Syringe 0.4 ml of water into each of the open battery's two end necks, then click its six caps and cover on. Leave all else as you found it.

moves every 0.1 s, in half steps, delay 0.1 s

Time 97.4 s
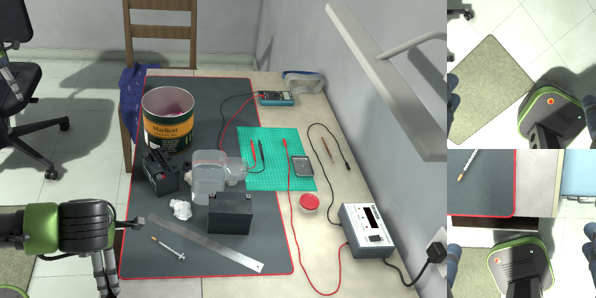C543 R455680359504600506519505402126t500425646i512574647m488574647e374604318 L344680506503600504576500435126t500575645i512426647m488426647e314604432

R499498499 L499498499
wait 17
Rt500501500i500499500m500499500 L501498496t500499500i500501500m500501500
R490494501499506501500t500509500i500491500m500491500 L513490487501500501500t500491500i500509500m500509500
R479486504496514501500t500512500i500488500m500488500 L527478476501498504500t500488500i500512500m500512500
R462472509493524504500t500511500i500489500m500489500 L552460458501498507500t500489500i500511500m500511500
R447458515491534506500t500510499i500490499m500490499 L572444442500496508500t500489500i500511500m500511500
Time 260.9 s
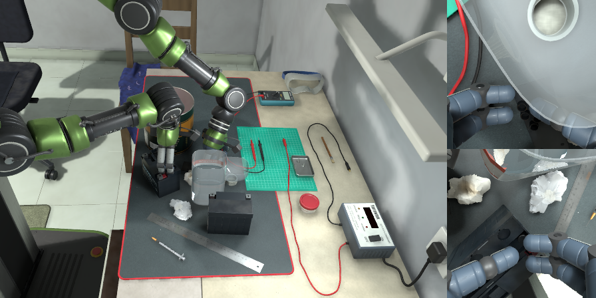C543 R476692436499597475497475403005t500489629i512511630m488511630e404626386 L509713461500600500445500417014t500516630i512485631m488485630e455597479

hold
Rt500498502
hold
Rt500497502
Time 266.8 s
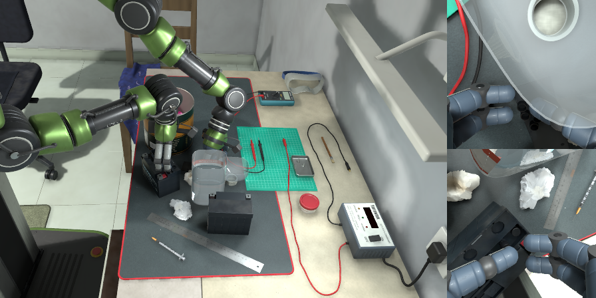C543 R475691435499593463496463407006t500488629i512511630m488511630e405626388 L509713461500600500445500417014t500516630i512485631m488485630e455597479

hold
R499504501
R500504503
hold
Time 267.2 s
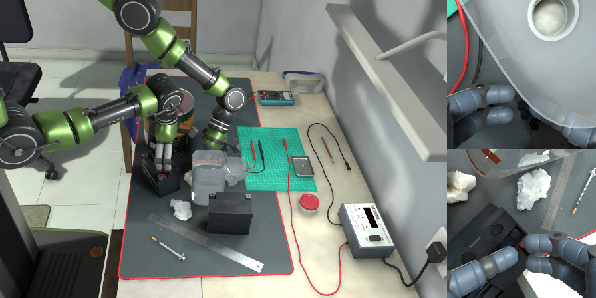C543 R475691435499591459496459409006t500488629i512511630m488511630e406625390 L509713461500600500445500417014t500516630i512485631m488485630e455597479

R501502504
hold
R501502504
hold
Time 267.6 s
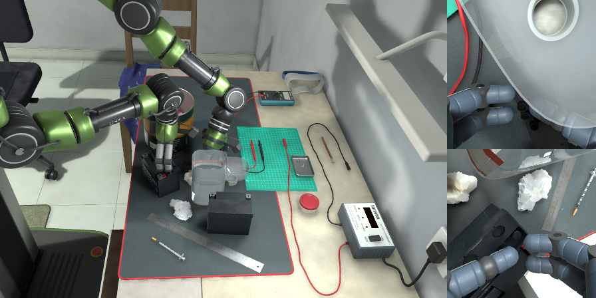C543 R475692435499591459496459409005t500488629i512511630m488511630e406625390 L509713461500600500445500417014t500516630i512485631m488485630e455597479

R503502503t500499501
hold
R503502503
hold
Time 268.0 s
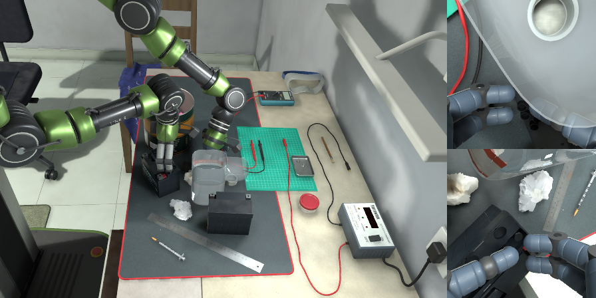C543 R476692435499591459496459409006t500488629i512511630m488511630e407625390 L509713461500600500445500417014t500516630i512485631m488485630e455597479

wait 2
R496498501
hold
R494500500
hold
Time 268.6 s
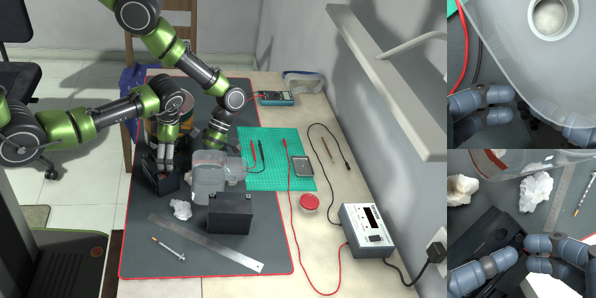C543 R476692436499591459496459409006t500488630i512511630m488511630e407625390 L509713461500600500445500417014t500516630i512485631m488485630e455597479

R494504500
R496504501
R497506503
R497508503
